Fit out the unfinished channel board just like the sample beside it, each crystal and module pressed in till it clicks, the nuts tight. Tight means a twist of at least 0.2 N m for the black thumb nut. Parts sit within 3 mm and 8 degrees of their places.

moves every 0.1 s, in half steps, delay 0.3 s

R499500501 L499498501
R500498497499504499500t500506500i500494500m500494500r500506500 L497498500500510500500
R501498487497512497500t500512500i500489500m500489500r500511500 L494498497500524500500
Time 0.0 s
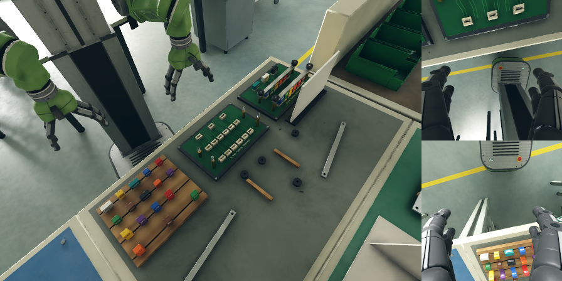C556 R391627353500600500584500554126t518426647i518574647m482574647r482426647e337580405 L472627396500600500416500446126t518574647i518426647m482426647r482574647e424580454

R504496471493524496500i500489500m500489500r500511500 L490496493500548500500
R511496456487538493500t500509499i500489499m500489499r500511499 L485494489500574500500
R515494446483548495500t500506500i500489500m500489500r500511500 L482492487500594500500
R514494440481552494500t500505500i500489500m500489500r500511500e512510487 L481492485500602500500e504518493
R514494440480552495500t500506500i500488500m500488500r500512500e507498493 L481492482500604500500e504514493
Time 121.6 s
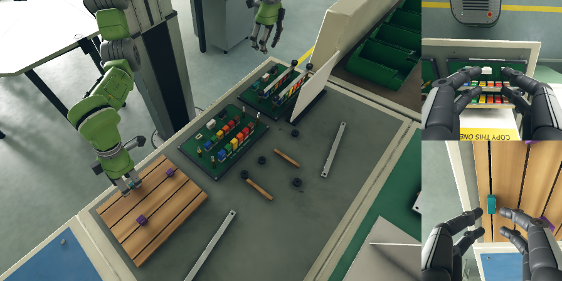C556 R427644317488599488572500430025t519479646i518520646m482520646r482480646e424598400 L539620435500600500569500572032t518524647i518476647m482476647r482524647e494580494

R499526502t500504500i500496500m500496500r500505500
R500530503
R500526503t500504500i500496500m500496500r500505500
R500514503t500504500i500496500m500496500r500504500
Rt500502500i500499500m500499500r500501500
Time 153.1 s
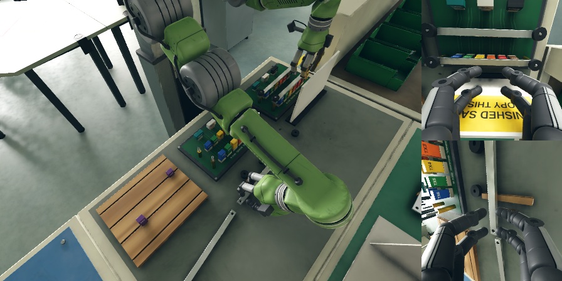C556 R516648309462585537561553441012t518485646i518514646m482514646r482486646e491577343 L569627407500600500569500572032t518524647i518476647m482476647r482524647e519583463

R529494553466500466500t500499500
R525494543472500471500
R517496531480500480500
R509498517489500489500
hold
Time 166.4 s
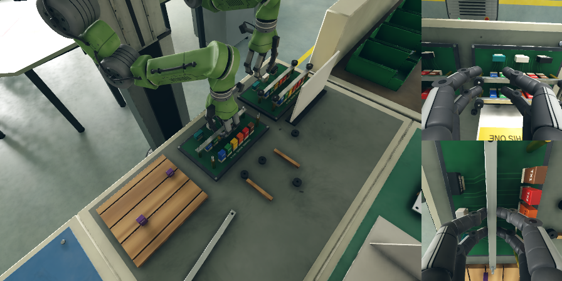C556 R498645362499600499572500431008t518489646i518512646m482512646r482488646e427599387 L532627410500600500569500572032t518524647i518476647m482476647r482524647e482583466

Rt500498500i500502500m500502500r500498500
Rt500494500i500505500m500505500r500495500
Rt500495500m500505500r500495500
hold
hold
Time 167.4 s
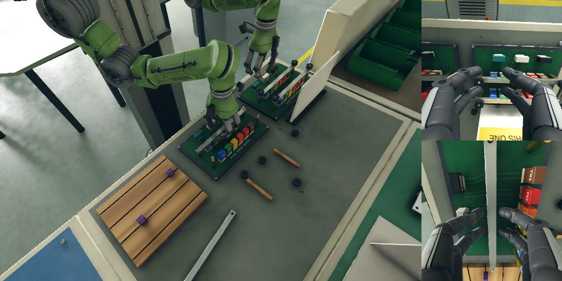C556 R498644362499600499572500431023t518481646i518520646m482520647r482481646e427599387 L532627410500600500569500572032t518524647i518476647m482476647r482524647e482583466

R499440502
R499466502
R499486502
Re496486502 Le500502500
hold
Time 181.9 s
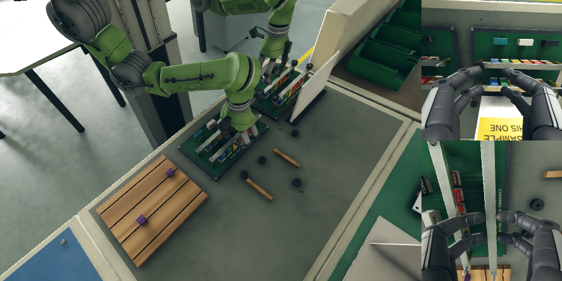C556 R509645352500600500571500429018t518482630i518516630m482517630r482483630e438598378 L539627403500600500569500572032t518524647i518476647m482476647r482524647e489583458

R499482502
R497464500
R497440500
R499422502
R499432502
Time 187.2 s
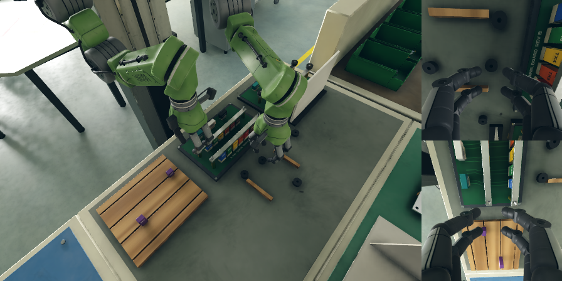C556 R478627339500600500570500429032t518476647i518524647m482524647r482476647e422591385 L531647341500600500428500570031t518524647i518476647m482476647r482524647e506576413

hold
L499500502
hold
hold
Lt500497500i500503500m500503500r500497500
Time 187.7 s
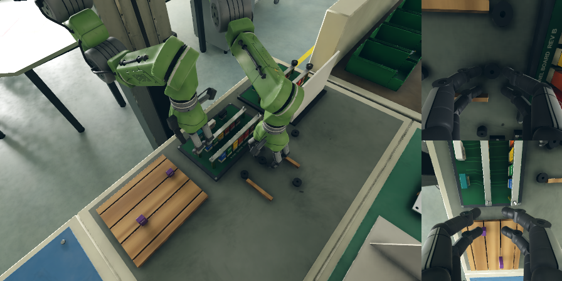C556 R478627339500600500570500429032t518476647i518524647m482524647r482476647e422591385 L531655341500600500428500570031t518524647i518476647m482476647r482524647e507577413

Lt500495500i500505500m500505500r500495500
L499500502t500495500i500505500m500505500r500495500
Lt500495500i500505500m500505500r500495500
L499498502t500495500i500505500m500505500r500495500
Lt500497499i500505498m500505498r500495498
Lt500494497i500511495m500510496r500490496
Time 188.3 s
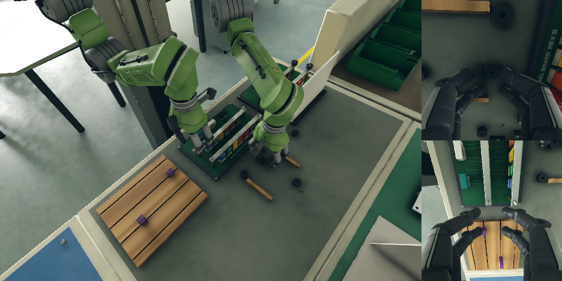C556 R478627339500600500570500429032t518476647i518524647m482524647r482476647e422591385 L531655341500600500428500570022t518519647i518480647m482480647r482519647e506577413

Lt500490496i500518493m500514494r500486494
Lt500489496i500516494
Lt500488496i500516495m500508497r500492497
R500500503500496500500 L499496502t500487495
R507500501500484500500 L499484502i500516494
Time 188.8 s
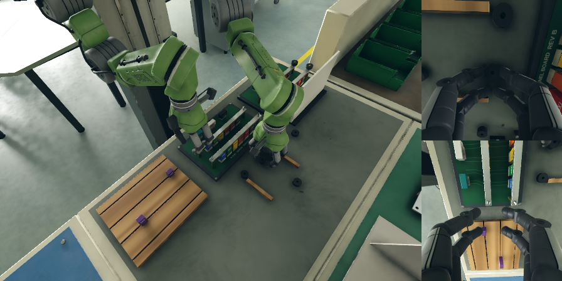C556 R478627339500600500570500429032t518476647i518524647m482524647r482476647e422591385 L531655341500600500428500570018t518517646i518483646m482493643r482507643e506577413

R517502498500468500500e509486492 L498468506500498500500t500489496e500498500
R529504495500440500500 L493444522500486500500
R539506493500416500500 L485428544500472500500
R546506490500402500500 L476428573500452500500
R549504490498396499500 L467434596500436500500
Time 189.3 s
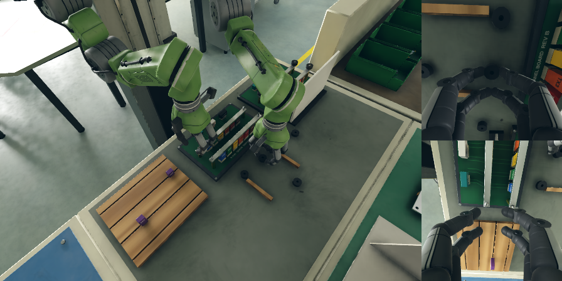C556 R480628338500600500581500441032t518476647i518524647m482524647r482476647e423590385 L531650341500600500427500569018t518517646i518483646m482494642r482506642e506577413

R550506491498394499500 L462446613502426501500
R550506491498394499500 L461454617503422502500
R551506487501394498500e520496488 L462464615504422501500e466490601
R550506486501394498500e520498488 L463474608504424501500e467506596
R550508486500394500500 L469502588503438502500e472514580
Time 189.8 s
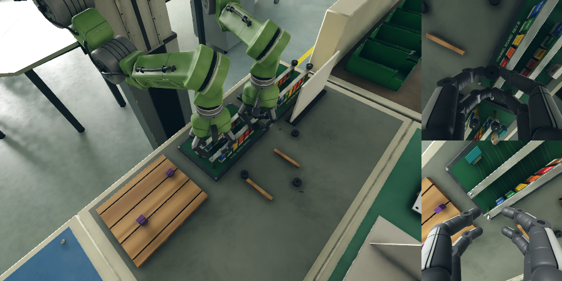C556 R492630335499600500596501528032t518476647i518524647m482524647r482476647e431587379 L523633363500600498403501524018t518517646i518483646m482494642r482506642e499575434

R551506487500394500500e524492486 L478526564503456502500e480512558
R551506487500394500500 L489532537504476501500
R548508487500394500500 L495526516503490500500
R548506487500394497500 L498512503
R548508487500394497500
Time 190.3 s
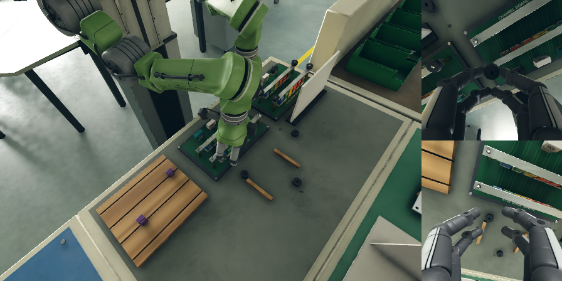C556 R506632332500600500532500595032t518476647i518524647m482524647r482476647e441584373 L516632385500600499404500471018t518517646i518483646m482494642r482506642e491576457

R548506487498394499500
R547506489498394499500
R547508489500394497500
R548508487500394497500 L499500502
R548506487500394497500
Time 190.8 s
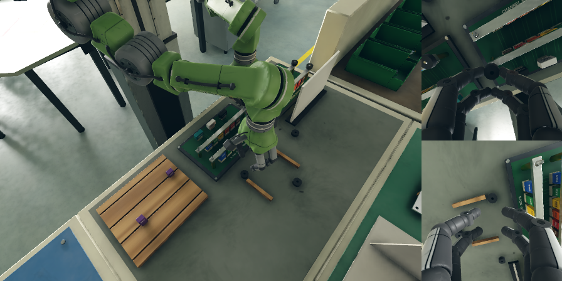C556 R518634328499600500448499585032t518476647i518524647m482524647r482476647e452579367 L515635386500600500405501469018t518517646i518483646m482494642r482506642e491577459

R548506487498394499500
R548508487498394499500
R548508487500394500500
R548508487501394498500
R547510489500396497500
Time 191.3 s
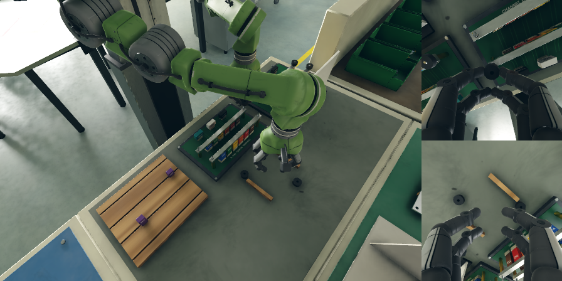C556 R532637324499600500400499496032t518476647i518524647m482524647r482476647e464573362 L516635386500600500405501469018t518517646i518483646m482494642r482506642e491577459

R541518489500408497500e542470482
R532526492500426497500e538478484
R518526496500456497500e523494490
R506522499e508508496 Le501502498
R497512500
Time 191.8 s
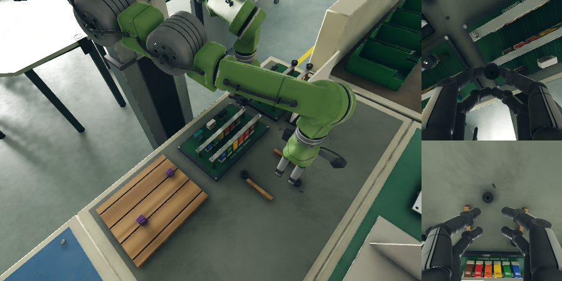C556 R545641321499600500440500420032t518476647i518524647m482524647r482476647e477565356 L516635386500600500405501469018t518517646i518483646m482494642r482506642e491577459

hold
hold
hold
hold
R500498500
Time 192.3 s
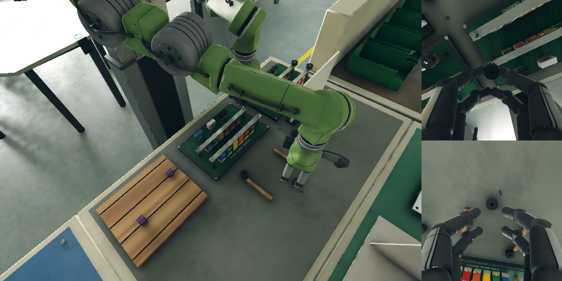C556 R546645321500600500451500413032t518476647i518524647m482524647r482476647e479565355 L515635386500600500405500469018t518517646i518483646m482494642r482506642e491577459

L497500500
hold
L497500500
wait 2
R496518499500488500500
R494536498499478502500
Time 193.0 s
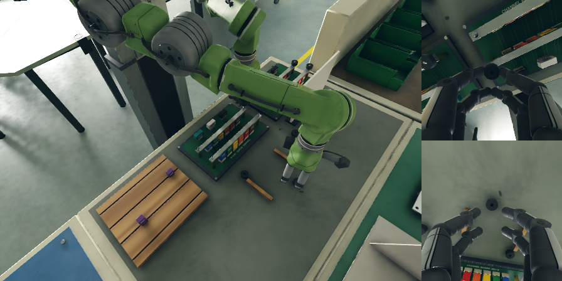C556 R546645321500600500451500413032t518476647i518524647m482524647r482476647e479565355 L515635386500600500405500469018t518517646i518483646m482494642r482506642e491577459

R496542499499480502500
R498534499500488500500
R497526500
R496514502
R498504503
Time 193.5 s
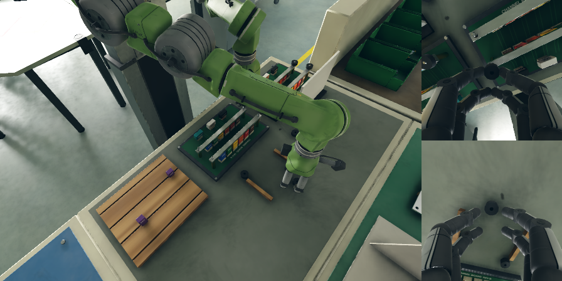C556 R546652320499600500462499408032t518476647i518524647m482524647r482476647e481565354 L515635386500600500405500469018t518517646i518483646m482494642r482506642e491577459

hold
hold
hold
hold
hold
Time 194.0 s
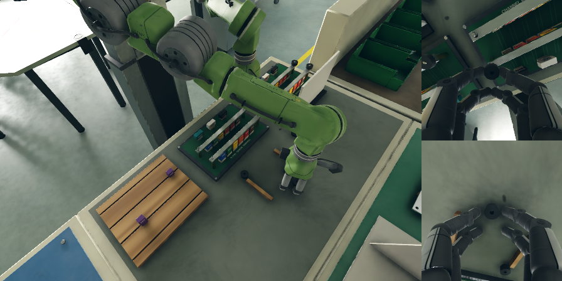C556 R546655320499600500463500407032t518476647i518524647m482524647r482476647e482566354 L515635386500600500405500469018t518517646i518483646m482494642r482506642e491577459

R497498498
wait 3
Rt500506500i500495500m500495500r500505500
hold
R498498503i500495500m500495500r500505500
Rt500506500i500494500m500495500r500505500
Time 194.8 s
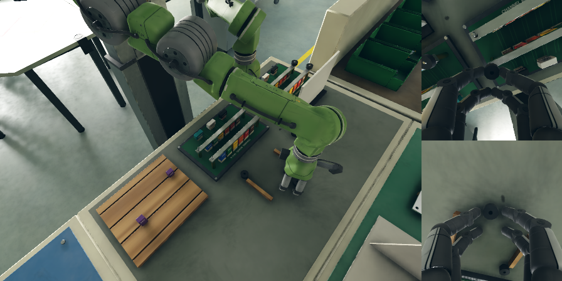C556 R546655320499600500462500407032t518476647i518524647m482524647r482476647e482566354 L515635386500600500405500469018t518517646i518483646m482494642r482506642e491577459

R499498502m500495500r500505500
Rt500503499i500495498m500496499r500504499
Rt500507496i500488495m500491496r500509496
Rt500511495i500482492m500486494r500513494
Rt500512495r500512495
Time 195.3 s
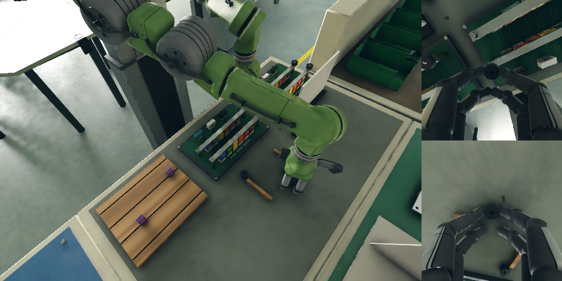C556 R546655320499600500463500407021t519482648i518519648m482516647r482484647e482566354 L515635386500600500405500469018t518517646i518483646m482494642r482506642e491577459

Rt500513496i500483494m500491497r500509497
R499490502m500495498r500505498
R498478503
R481464508500502500500e472514513
R454452517500508500500
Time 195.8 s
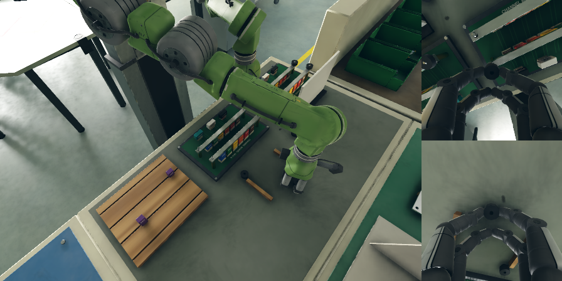C556 R546655320499600500462500407018t519483647i518517646m482506643r482494642e482566354 L515635386500600500405500469018t518517646i518483646m482494642r482506642e491577459

R425452527500514500500
R403458536500516500500
R392464540500518500500
R388468542502518501500
R388470542502520504500
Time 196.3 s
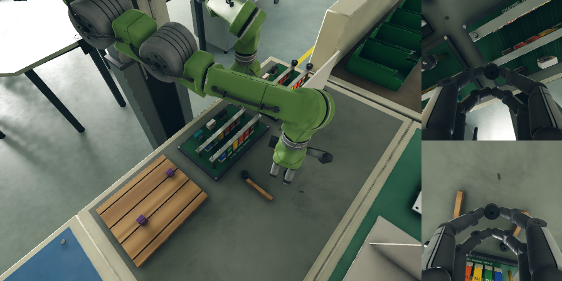C556 R536645324500600500456500410018t519484647i518518647m482506643r482494642e470571359 L516635386500600500405500470018t518517646i518483646m482494642r482506642e491577459

R388472542502520504500
R388472542502520504500
R388472542500518503500
R389474540500518503500
R391478541502518504500e414498554
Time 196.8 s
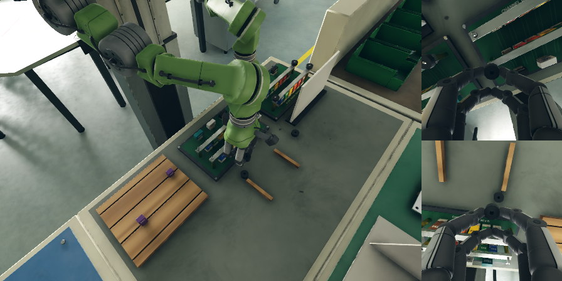C556 R507636335501600500442500419018t519484647i518518647m482506643r482494642e443576373 L515635386500600500405500469018t518517646i518483646m482494642r482506642e491577459

R403490536502518504500
R422508530500514503500
R447518522500510503500
R473522512
R493518502
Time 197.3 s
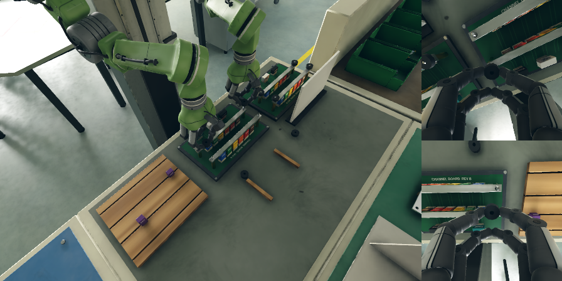C556 R480631344501600499430500429018t519484647i518518647m482506643r482494642e419576387 L515635386500600500405500469018t518517646i518483646m482494642r482506642e491577459

hold
R500502500
hold
hold
R496508499501478498500e500514503 L496508499499476502500e500498500
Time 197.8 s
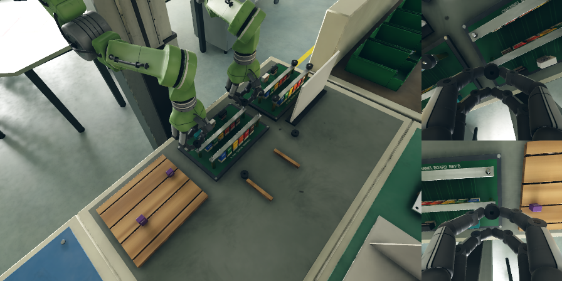C556 R476635346500600500428500431018t519484647i518518647m482506643r482494642e414577391 L515635386500600500405500469018t518517646i518483646m482494642r482506642e491577459

R494516498502458497500 L492516497500458503500e501500498
R496516499501466498500 L494518498500466503500
R500512500 L498510499
R500506500500498500500 L499506502
R499502502 L499502502498500499500
L499500502
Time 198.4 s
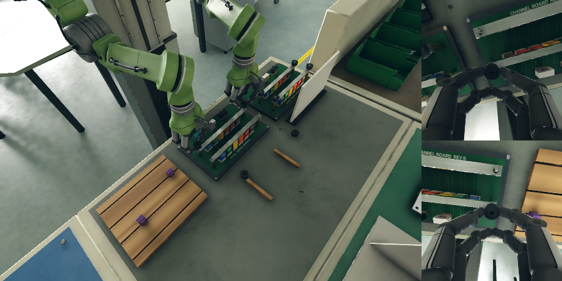C556 R475638346501600501443501418018t519484647i518518647m482506643r482494642e413578392 L514638385499600500413499451018t518517646i518483646m482494642r482506642e491577458

Re504522498
hold
hold
R500504500t500514494i500480492m500493497r500507497 L500504500t500486495i500519493m500508497r500492497
R499510502499500502500t500515493i500478491m500491496r500509496 L500510500501500498500t500485494i500521492m500509496r500491496
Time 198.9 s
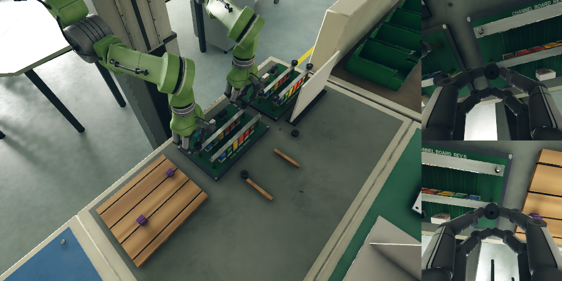C556 R475638346501600501444501417018t519484647i518518647m482506643r482494642e413579392 L514639386499600500413499450018t518517646i518483646m482494642r482506642e491578459

R499510502 L499512502i500521491
R500508503499508502500 L499508502498508499500m500509495r500491495
R505504507500546500500 L506504502498548499500
R510500510500588500500 L513502506500590500500
R513500510500610500500 L518502504502614501500
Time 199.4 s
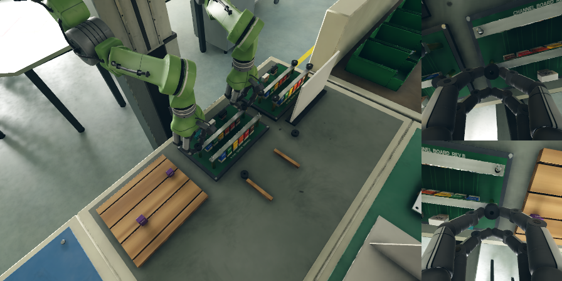C556 R475640346500600500444500417018t519484646i518518646m482506642r482494642e413581391 L514640385500600501413500450017t518516646i518483647m482494643r482506643e491578458

R515502507500614500500 L518502499500618500500
R518500504500616500500 L517502495500620500500
R517500501500616500500 L513502493500620500500
R517500495500616500500 L513502490501620498500
R515500491500616500500 L510502487501618498500
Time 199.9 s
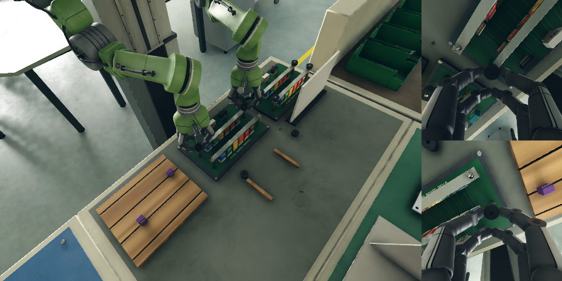C556 R478641348500600500403500476018t519483646i518517646m482506642r482494642e414584390 L518641386500600500403500522017t518516646i518483646m482494642r482506642e491581458

R511500489500614500500 L505502484501618498500
R508500486500614500500 L502502484500620500500
R505500484500616500500 L498502483500620500500
R502500484500616500500 L495502483500620500500
R498500483500616500500 L490502484501620498500
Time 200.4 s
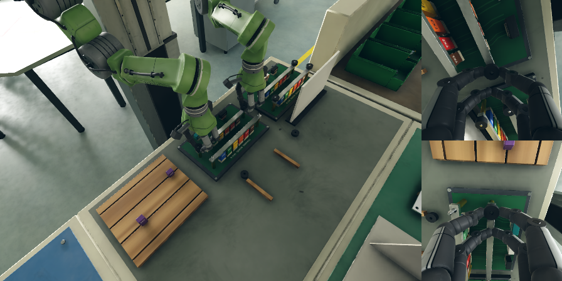C556 R482640346500600500430500572018t518483646i518517646m482506642r482494642e419590387 L521641383500600500472500596017t518516646i518483646m482494642r482506642e492585454

R494500482498614499500 L487502487501620498500
R490500484498614499500 L485500490500620500500
R487500487500614500500 L482500494500618500500
R484500488500616500500 L480502497500618500500
R482500491500616500500 L480502499500618500500
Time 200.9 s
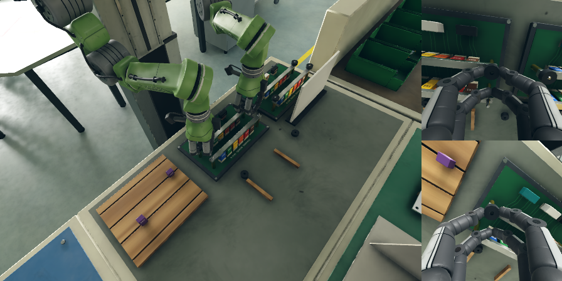C556 R483641341500600500527500596018t518484646i518517646m482506642r482494642e422594385 L520641378500600500571500571017t519516646i518483646m482494642r482506642e494588450

R480500497500614500500 L481500505500618500500
R480500499500614500500 L481500508500620500500
R479500504500616500500 L483500512500620500500
R479500507500616500500 L486500514500618500500
R481500511500614500500 L489500517500618500500
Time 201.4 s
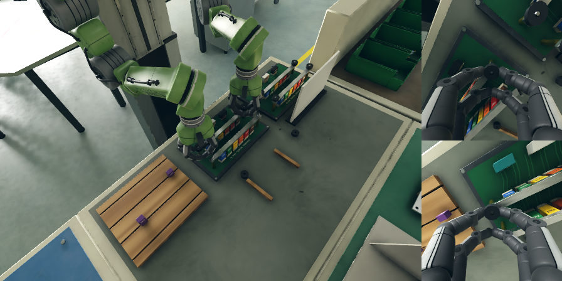C556 R480641338500600500597500526018t518484646i518518647m482506642r482494642e422597385 L516641377500600500596500472017t518516646i518483646m482494642r482506642e494591450

R484500513502614501500 L492500519500618500500
R488500516502614501500 L497500520500618500500
R489500517500606500500 L499500520500610500500
R494500513499568502500 L500500513500570500500
R498500506500528500500 L501500506502526501500
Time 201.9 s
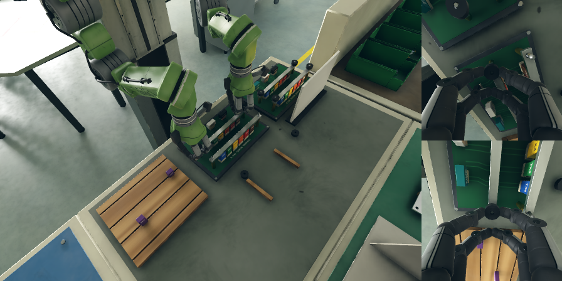C556 R476641339500600500578499437018t519484646i518518647m482506642r482494642e419600388 L512641380500600500532500405017t518516646i518483646m482494642r482506642e493595453

hold
L499500502500500500500
hold
hold
R499496502t500511496i500482493m500493497r500507497 L499498502t500489495i500516494m500507497r500493497
